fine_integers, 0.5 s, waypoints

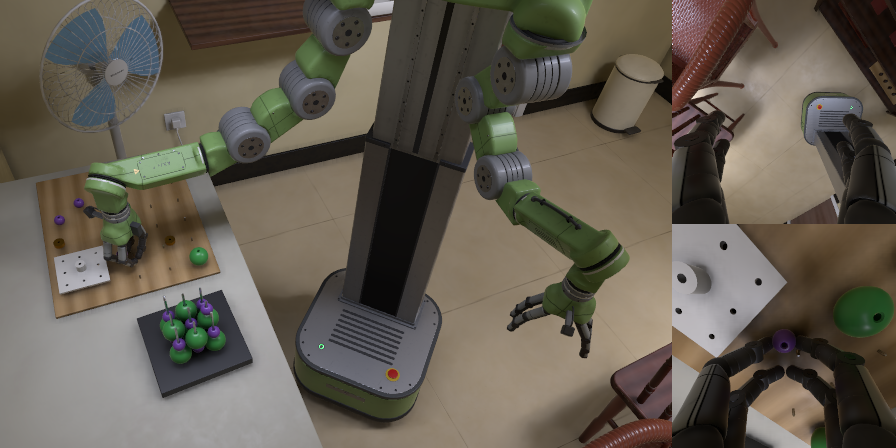R 444 -550 847, 0 1 -100, -100 -4 0, 20, tips 19 -17 146, 18 19 146, -18 10 143, -18 -7 144. L 334 410 987, 0 0 -100, 0 -100 0, 126, tips 18 74 147, 18 -74 147, -18 -74 147, -18 74 147. Base. Camera 1127 162 1993, -65 -19 -74, -37 93 8
44407,-55041,84677,-22669,21725,132,2006,1869,-1737,14634,1842,1869,14630,-1842,952,14345,-1842,-729,14362,33381,41023,98732,-31397,15,28,12610,1842,7399,14658,1842,-7409,14653,-1842,-7409,14653,-1842,7406,14654,0,0,0

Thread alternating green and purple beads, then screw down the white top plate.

45980,-52628,92521,-21199,23155,49,502,1869,-1133,14441,1842,868,14329,-1842,889,14329,-1842,-676,14349,33371,41032,98731,-31408,15,36,12610,1842,7402,14656,1842,-7410,14652,-1842,-7410,14652,-1842,7410,14652,-6,-18,-2
